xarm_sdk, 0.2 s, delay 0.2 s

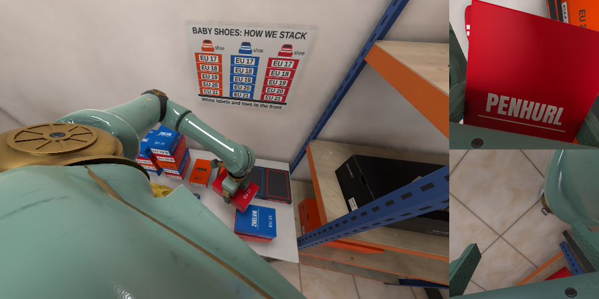R 26 -310 561, 0 1 -100, 1 100 1, 110. L 304 183 951, 0 -1 -100, 100 6 0, 98. Base. Head 41 50. Camera 86 50 1506, 48 42 -77, 65 -76 0
right.set_servo_cartesian([26.1, -310.0, 560.8, 179.7, 0.1, 179.3])
right.set_gripper_position(850)
left.set_servo_cartesian([304.5, 183.4, 951.4, -179.9, 0.6, 93.5])
left.set_gripper_position(756)
base.move(0.0, 0.0, 0.0)
head.move(40.9, 50.4)

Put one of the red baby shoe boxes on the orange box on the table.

right.set_servo_cartesian([26.0, -310.0, 560.8, 179.7, 0.1, 179.3])
left.set_servo_cartesian([316.3, 284.9, 936.3, -180.0, 0.4, 68.6])
left.set_gripper_position(729)
base.move(0.2, -0.1, 0.0)
